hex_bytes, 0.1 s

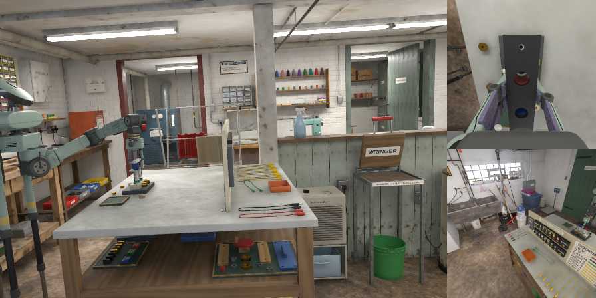R -494 316 1883, 0 100 0, 100 0 -3, 41. Base. Camera 1316, -1 13 99, 100 6 0

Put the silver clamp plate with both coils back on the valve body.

7FF80381E800800800B93800800800
